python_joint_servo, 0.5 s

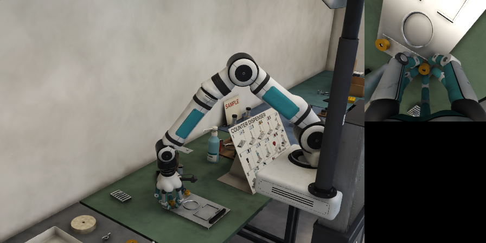R joints -36 44 103 -13 40 -19, 489 267 30, 0 -18 -98, 41 90 -17, 34, tips 0 -24 146, 23 -8 147, 14 20 147, -15 21 147, -22 -7 147. Torso joints 716. Base. Camera -383 1390 943, 55 -75 -37, -80 -60 3
arm.servo_j([-0.630, 0.763, 1.791, -0.230, 0.706, -0.336])
arm.gripper.move(0.034)
arm.move_thumb(0.000, -0.024, 0.146)
arm.move_index(0.023, -0.008, 0.147)
arm.move_middle(0.014, 0.020, 0.147)
arm.move_ring(-0.015, 0.021, 0.147)
arm.move_little(-0.022, -0.007, 0.147)
torso.move(0.716)
base.move(0.000, 0.000, 0.000)

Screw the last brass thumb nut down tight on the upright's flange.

arm.servo_j([-0.623, 0.757, 1.797, -0.217, 0.698, -0.348])
arm.gripper.move(0.024)
arm.move_thumb(0.000, -0.018, 0.146)
arm.move_index(0.014, -0.004, 0.147)
arm.move_middle(0.010, 0.014, 0.147)
arm.move_ring(-0.016, 0.021, 0.147)
arm.move_little(-0.017, -0.006, 0.146)
